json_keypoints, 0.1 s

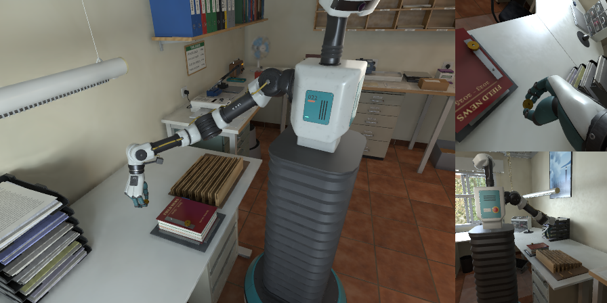R 394 -592 137, -23 -10 -97, 88 41 -24, 18, tips 14 30 125, 24 64 125, 6 63 125, -10 43 56, -22 42 51. Base. Camera 882 179 864, -71 -48 -51, -54 84 -4
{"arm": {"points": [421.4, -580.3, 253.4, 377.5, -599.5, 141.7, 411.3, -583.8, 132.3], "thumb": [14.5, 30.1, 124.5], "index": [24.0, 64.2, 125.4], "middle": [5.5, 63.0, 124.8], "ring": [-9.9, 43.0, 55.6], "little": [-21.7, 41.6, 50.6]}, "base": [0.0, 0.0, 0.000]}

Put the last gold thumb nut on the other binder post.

{"arm": {"points": [416.1, -555.5, 244.8, 379.9, -577.7, 132.0, 397.7, -563.8, 125.9], "thumb": [16.5, 43.1, 120.5], "index": [22.7, 55.6, 123.2], "middle": [5.5, 58.2, 122.9], "ring": [-10.1, 42.9, 55.5], "little": [-21.4, 41.6, 50.7]}, "base": [0.0, 0.0, 0.001]}
